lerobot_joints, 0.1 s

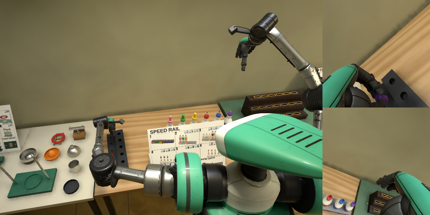R joints 136 17 -78 64 -94 106 -129, 496 -57 606, 0 0 -100, 100 -9 0, 96, tips 15 -12 123, 21 106 124, 4 106 125, -13 107 122, -28 104 102. L joints 54 81 -58 70 94 -44 -11, 515 597 116, 0 0 -100, -100 -9 0, 7, tips 15 -34 124, 24 -56 125, 7 -57 125, -10 -41 58, -21 -40 53. Torso joints 282. Base. Camera -322 283 1049, 75 1 -66, 1 -100 0
{"right_j1.pos": 136.5, "right_j2.pos": 16.7, "right_j3.pos": -78.5, "right_j4.pos": 63.7, "right_j5.pos": -93.7, "right_j6.pos": 105.9, "right_j7.pos": -129.3, "right_grip.pos": 100, "right_thumb_x.pos": 14.9, "right_thumb_y.pos": -12.0, "right_thumb_z.pos": 123.1, "right_index_x.pos": 21.1, "right_index_y.pos": 105.6, "right_index_z.pos": 124.2, "right_middle_x.pos": 3.9, "right_middle_y.pos": 106.3, "right_middle_z.pos": 125.3, "right_ring_x.pos": -12.5, "right_ring_y.pos": 106.7, "right_ring_z.pos": 121.6, "right_little_x.pos": -28.1, "right_little_y.pos": 104.4, "right_little_z.pos": 102.2, "left_j1.pos": 54.0, "left_j2.pos": 80.6, "left_j3.pos": -57.6, "left_j4.pos": 69.8, "left_j5.pos": 93.8, "left_j6.pos": -43.7, "left_j7.pos": -10.8, "left_grip.pos": 7, "left_thumb_x.pos": 15.4, "left_thumb_y.pos": -34.4, "left_thumb_z.pos": 123.9, "left_index_x.pos": 23.7, "left_index_y.pos": -55.5, "left_index_z.pos": 125.1, "left_middle_x.pos": 7.0, "left_middle_y.pos": -57.1, "left_middle_z.pos": 125.0, "left_ring_x.pos": -9.8, "left_ring_y.pos": -40.6, "left_ring_z.pos": 58.3, "left_little_x.pos": -21.4, "left_little_y.pos": -40.2, "left_little_z.pos": 52.7, "t1.pos": 282.0, "forward.pos": 0.0, "left.pos": 0.0, "turn_left.pos": 0.0}

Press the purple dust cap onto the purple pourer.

{"right_j1.pos": 136.4, "right_j2.pos": 16.7, "right_j3.pos": -78.5, "right_j4.pos": 63.6, "right_j5.pos": -93.7, "right_j6.pos": 105.9, "right_j7.pos": -129.4, "right_grip.pos": 100, "right_thumb_x.pos": 14.9, "right_thumb_y.pos": -12.0, "right_thumb_z.pos": 123.1, "right_index_x.pos": 21.1, "right_index_y.pos": 105.6, "right_index_z.pos": 124.2, "right_middle_x.pos": 3.9, "right_middle_y.pos": 106.3, "right_middle_z.pos": 125.3, "right_ring_x.pos": -12.6, "right_ring_y.pos": 106.7, "right_ring_z.pos": 121.6, "right_little_x.pos": -28.2, "right_little_y.pos": 104.3, "right_little_z.pos": 102.2, "left_j1.pos": 57.8, "left_j2.pos": 80.7, "left_j3.pos": -56.1, "left_j4.pos": 76.7, "left_j5.pos": 86.1, "left_j6.pos": -48.9, "left_j7.pos": -0.9, "left_grip.pos": 0, "left_thumb_x.pos": 17.0, "left_thumb_y.pos": -53.0, "left_thumb_z.pos": 117.1, "left_index_x.pos": 21.5, "left_index_y.pos": -45.9, "left_index_z.pos": 121.3, "left_middle_x.pos": 6.0, "left_middle_y.pos": -47.6, "left_middle_z.pos": 120.1, "left_ring_x.pos": -9.5, "left_ring_y.pos": -41.1, "left_ring_z.pos": 57.4, "left_little_x.pos": -21.0, "left_little_y.pos": -40.5, "left_little_z.pos": 52.2, "t1.pos": 282.0, "forward.pos": 0.0, "left.pos": -0.1, "turn_left.pos": 0.0}
